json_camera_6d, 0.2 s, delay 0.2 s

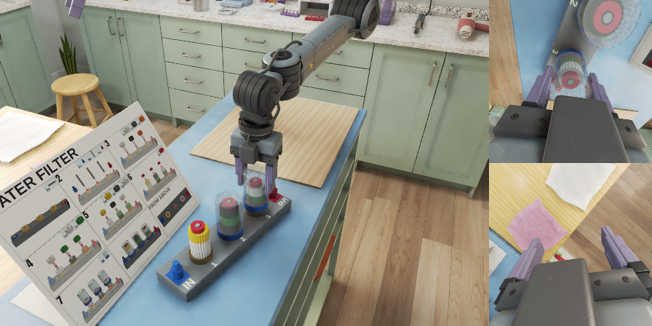R -467 -423 1097, -43 83 35, -42 -53 74, 94. L 25 40 856, 1 81 58, -90 -24 35, 55. Base. Camera 638, -1 -82 -58
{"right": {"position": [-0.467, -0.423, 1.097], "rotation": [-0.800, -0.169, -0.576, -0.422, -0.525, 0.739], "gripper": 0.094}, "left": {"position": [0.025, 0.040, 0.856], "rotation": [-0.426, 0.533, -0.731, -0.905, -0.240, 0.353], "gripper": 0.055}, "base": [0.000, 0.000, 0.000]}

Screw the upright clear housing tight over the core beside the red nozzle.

{"right": {"position": [-0.467, -0.423, 1.097], "rotation": [-0.800, -0.169, -0.576, -0.422, -0.525, 0.739], "gripper": 0.094}, "left": {"position": [0.025, 0.047, 0.860], "rotation": [-0.427, 0.531, -0.732, -0.904, -0.240, 0.354], "gripper": 0.045}, "base": [0.000, 0.000, 0.000]}
